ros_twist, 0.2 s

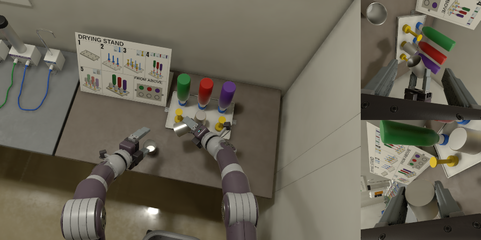R 605 34 1024, 57 62 -54, -15 -56 -81, 49. L 486 183 1084, 75 -35 -57, 62 6 78, 80. Base. Camera 154 9 2193, 37 5 -93, 19 -98 2

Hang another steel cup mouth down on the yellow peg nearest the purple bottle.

right_twist: {linear: {x: 0.097, y: -0.136, z: -0.017}, angular: {x: -0.84, y: -0.72, z: 0.49}}
right_gripper: {position: 0.039}
left_twist: {linear: {x: -0.001, y: 0.001, z: 0.002}, angular: {x: 0.00, y: 0.00, z: 0.00}}
left_gripper: {position: 0.080}
cmd_vel: {linear: {x: 0.000, y: 0.000}, angular: {z: 0.00}}
